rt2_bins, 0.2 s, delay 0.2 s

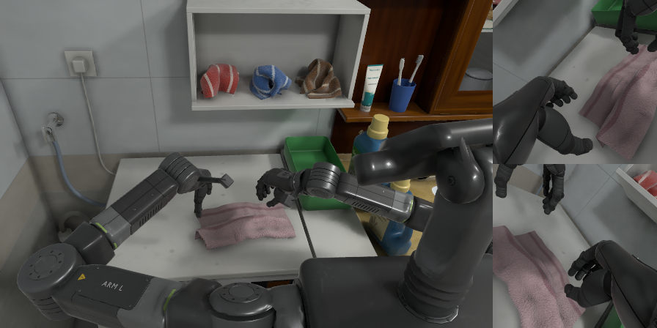R 540 125 100, 24 20 -95, 70 64 31, 14, tips 15 33 124, 21 61 125, 4 62 125, -12 63 122, -28 65 109. L 512 302 121, 9 -2 -100, -97 20 -9, 73, tips 15 -3 124, 21 -90 126, 4 -91 125, -12 -92 121, -27 -92 108. Base. Camera -252 249 786, 81 -7 -58, -6 -100 3

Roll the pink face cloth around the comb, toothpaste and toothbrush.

0 139 131 122 117 136 147 213 128 128 128 128 128 128 128 128 128 128 128 128 128 128 128 128 128 128 128 128 128 63 128 128 128 128 128 128 128 128 128 128 128 128 128 128 128 128 128 128
